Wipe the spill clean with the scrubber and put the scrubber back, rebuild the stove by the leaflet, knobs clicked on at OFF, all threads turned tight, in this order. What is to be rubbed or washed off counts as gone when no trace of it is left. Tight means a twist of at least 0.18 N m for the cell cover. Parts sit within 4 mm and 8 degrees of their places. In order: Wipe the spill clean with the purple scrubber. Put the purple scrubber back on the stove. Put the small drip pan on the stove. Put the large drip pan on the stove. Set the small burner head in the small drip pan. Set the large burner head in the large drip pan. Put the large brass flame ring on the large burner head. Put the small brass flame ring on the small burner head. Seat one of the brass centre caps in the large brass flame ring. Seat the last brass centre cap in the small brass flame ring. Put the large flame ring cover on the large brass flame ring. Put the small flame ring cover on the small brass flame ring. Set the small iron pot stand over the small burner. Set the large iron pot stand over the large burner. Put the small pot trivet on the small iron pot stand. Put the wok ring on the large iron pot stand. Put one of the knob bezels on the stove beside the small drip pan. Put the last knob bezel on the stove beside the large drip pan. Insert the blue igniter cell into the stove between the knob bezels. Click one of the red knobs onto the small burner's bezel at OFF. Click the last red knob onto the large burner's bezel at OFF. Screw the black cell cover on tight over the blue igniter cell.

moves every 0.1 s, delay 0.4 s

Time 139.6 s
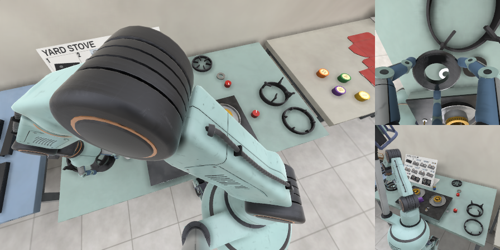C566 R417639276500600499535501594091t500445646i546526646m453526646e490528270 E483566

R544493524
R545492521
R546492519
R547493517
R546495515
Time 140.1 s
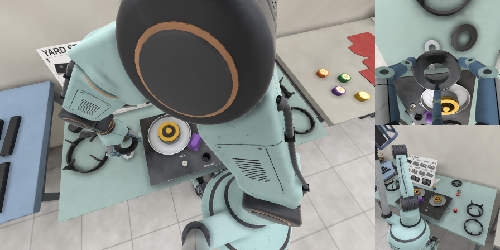C566 R439635292499600499535501594091t500445646i546526646m453526646e506518276 E483566

R545497513
R540503510
R530511507501500499500
R518514504
R508514502
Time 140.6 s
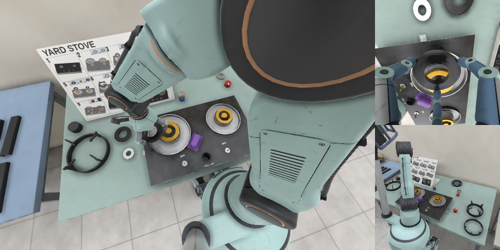C566 R464632303499600499535501594091t500445646i546526646m453526646e523510276 E483566

R502510501i481492498
hold
hold
hold
hold
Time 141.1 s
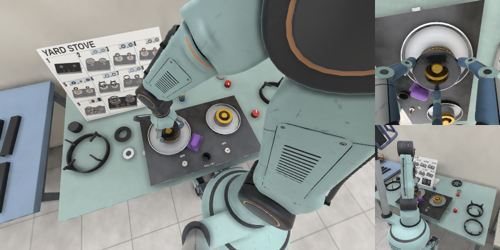C566 R479637306500600500535500594091t500445646i546526646m453526646e528509277 E483566

hold
R500501500
R500503500
R500505500
R500505500m519492498
R500505500
R500505500
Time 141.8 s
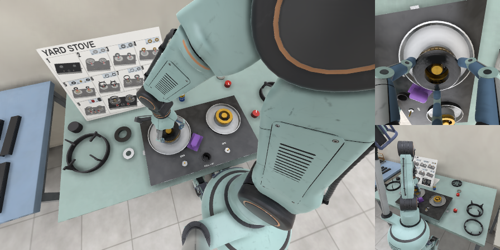C566 R479638306500600500535500594091t500445646i545526646m453526646e527509277 E483566

R500505500
R500505500
R500503500
R500499500
hold
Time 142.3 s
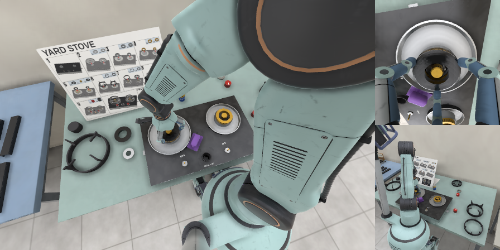C566 R479641306500600500535500594091t500445646i546526646m453526646e525510279 E483566

R500500500
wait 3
Rt500509500i484493498m516493498
Rt500504500i493497500m507497500
Rt500499500i501500500m499500500
Rt500497500i502501500m498501500
Rt500495500i504502500m496502500
R500501500t500492500i508505500m493505500
Rt500496500i507504500m494504500
Ri504503500m497503500
hold
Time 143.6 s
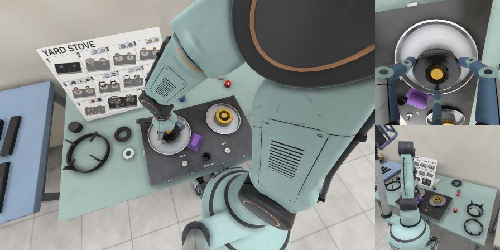C566 R479642306500600500535500594095t500443646i547527646m452527646e525511279 E483566

hold
R500499500
R500490500
R499480500
R489474501
R475473501
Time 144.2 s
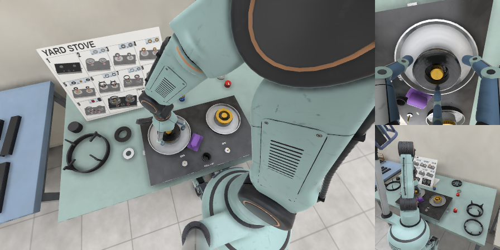C566 R479643306500600500535500594109t500438647i554531646m446531647e525511279 E483566

R462484502
R454498503
R452509503
R452514502
R453517502
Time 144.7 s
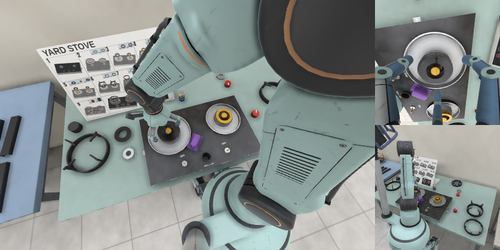C566 R471631307500600500535500594109t500438647i554531646m446531647e528509276 E483566

R452519502
R453519503
R454520503
R457522502
R461524502
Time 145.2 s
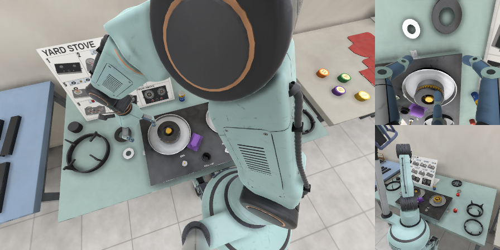C566 R445637308501600500535500594109t500438647i554531647m446531647e509518281 E483566

R470525502
R481525501
R491520500
R497514500
R500508500
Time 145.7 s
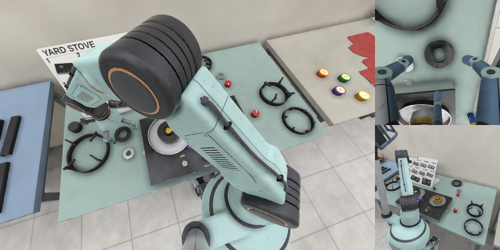C566 R422649309501600500535500594109t500438647i554531646m446531647e490535285 E483566

R501503501
hold
R500500500
hold
hold
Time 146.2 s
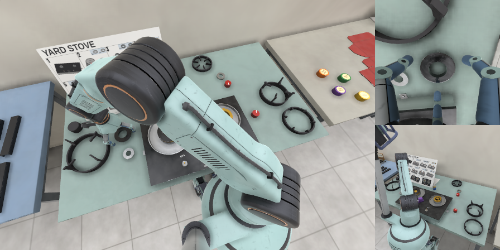C566 R418657309500600500535500594109t500438647i554531646m446531647e484543286 E483566

hold
R501502500
R501504500
R501505500499500500500
R500506500
R500506500
R500506500
R501506500
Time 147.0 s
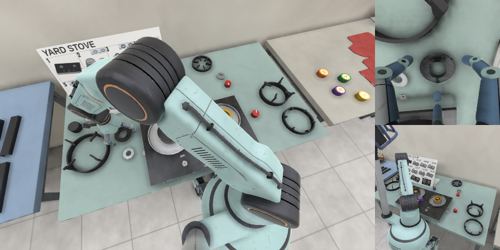C566 R418658309500600500535500594109t500438647i554531647m446531647e484543286 E483566

R500506500
R500505500
R500505500
R500500500
hold
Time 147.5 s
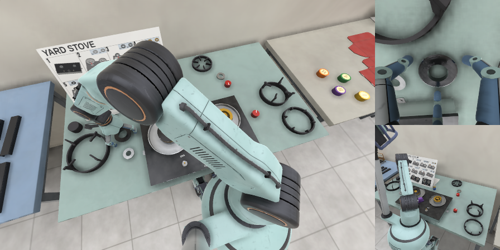C566 R419661309500600499535501594109t500438647i554531646m446531647e483545287 E483566

hold
Ri499500500
hold
hold
R500502500
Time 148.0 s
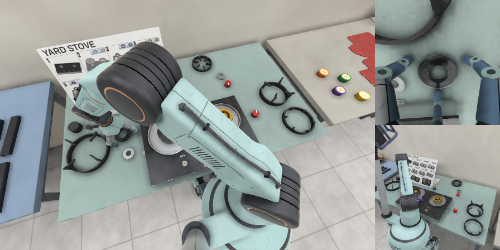C566 R418662309500600500535500594109t500438647i554531646m446531646e483545287 E483566

R500503500
R500503500500500500500
Ri499500501
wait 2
Rt500512500i489494500m511494500
hold
Rm511494500
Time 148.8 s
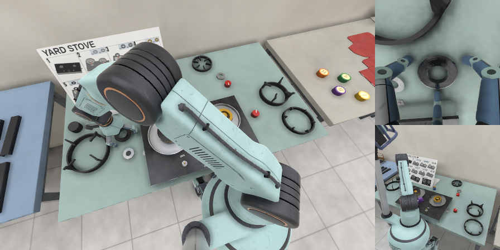C566 R418662309500600500535500594109t500438647i554531646m446531646e483545287 E483566

Rt500506500i489494500m511494500
Ri490494500m511494500
Rt500504500m505497500
Rt500504500i496497500m500500501
Rt500501500i500500501
Rt500503500i495497500m506497500
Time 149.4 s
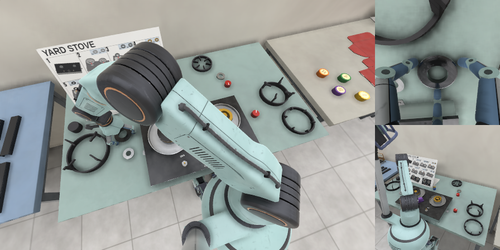C566 R418662309500600500535500594088t500449647i545526646m455526646e483545287 E483566

Rt500508499i489493499m512493499
Rt500511498i484490497m516490497
hold
R500502499
R501500499i485492498m515492498
R501497499
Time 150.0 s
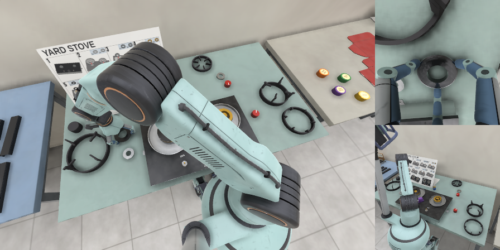C566 R418662309500600500535500594078t500453647i540523646m459524646e483545287 E483566

R500493500
R499485500
R500477500
R501467500
R502457500
R509454501
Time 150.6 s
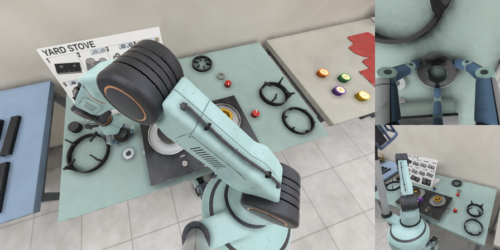C566 R419660309500600500535500594077t500453646i540523647m460523647e483544287 E483566

R521456503
R533465504
R542476505
R548485506
R550492507
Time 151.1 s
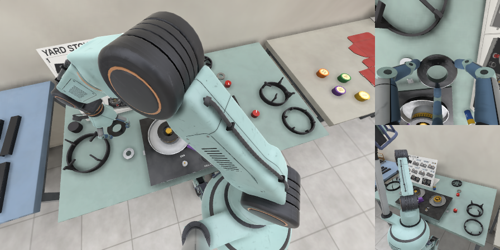C566 R422639309500600500535500594077t500453646i540523647m460523647e491534284 E483566

R551496507
R552498507
R552499506
R552500506
R551500507
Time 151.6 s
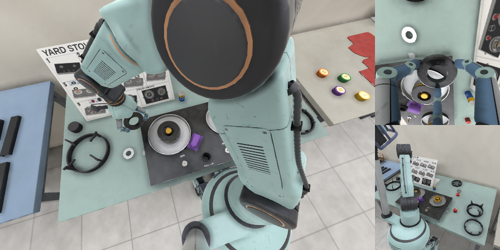C566 R446629313499600500535501594077t500453646i540523647m460523647e510518282 E483566

R551500507
R551500506
R552499506
R551499507
R550500507
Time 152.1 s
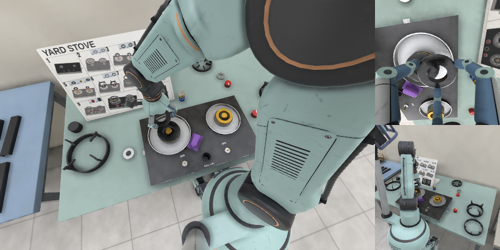C566 R474629317499600500535501594077t500453646i540523647m460523647e527510279 E483566

R551500507
R551499507
R551499507
R551499507
R550501507
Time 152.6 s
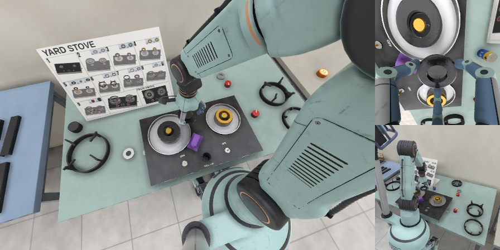C566 R503629321499600499535501594077t500453646i540523647m460523647e540505273 E483566

R548504506
R543509506
R533515505
R520517503t500510499i484493497m514491497
R508515502
